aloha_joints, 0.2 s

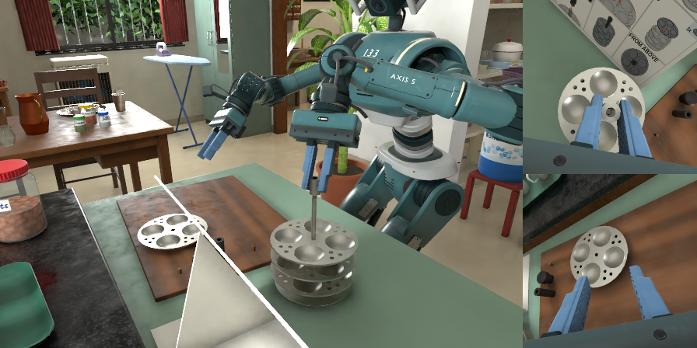R joints 72 -4 -70 75 35 -69 -114, 583 159 961, 63 37 -68, 25 -93 -27, 45. L joints 54 85 -40 116 63 -99 -104, 416 490 1004, 30 40 -86, 79 -61 0, 18. Torso joints 346. Base. Camera 613 1061 1270, -17 -91 -38, -98 19 -3
[0.951, 1.482, -0.706, 2.027, 1.104, -1.722, -1.806, 0.16, 1.262, -0.061, -1.222, 1.310, 0.616, -1.211, -1.998, 0.41, 0.346, 0.000, 0.000, 0.000]

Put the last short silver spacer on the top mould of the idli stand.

[0.932, 1.490, -0.716, 2.032, 1.099, -1.697, -1.795, 0.00, 1.262, -0.061, -1.222, 1.310, 0.616, -1.211, -1.998, 0.41, 0.346, 0.000, 0.000, 0.000]
